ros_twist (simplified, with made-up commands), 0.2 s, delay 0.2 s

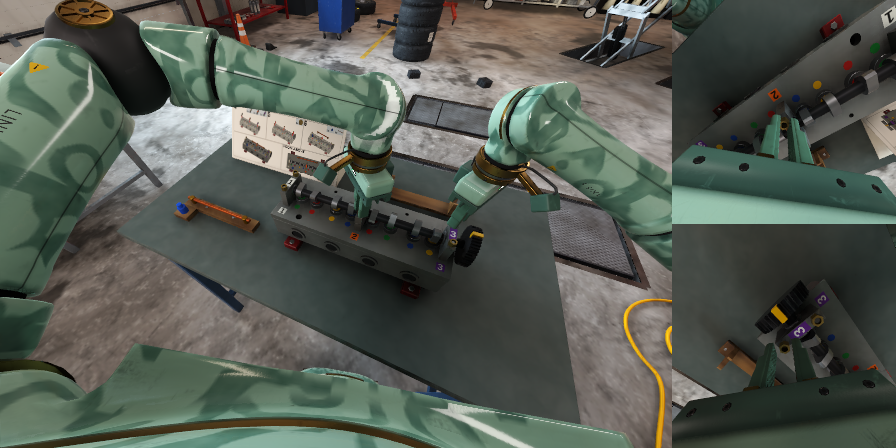R 450 -196 169, 0 1 -100, -72 70 0, 23. L 447 4 169, 0 0 -100, 89 46 0, 12. Base. Camera 134 11 531, 59 9 -80, 15 -99 0

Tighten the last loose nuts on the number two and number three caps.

right_twist: {linear: {x: -0.003, y: 0.002, z: 0.003}, angular: {x: 0.02, y: 0.01, z: -0.63}}
right_gripper: {position: 0.000}
left_twist: {linear: {x: 0.000, y: 0.001, z: -0.006}, angular: {x: 0.02, y: 0.00, z: -2.11}}
left_gripper: {position: 0.000}
cmd_vel: {linear: {x: 0.000, y: 0.000}, angular: {z: 0.00}}
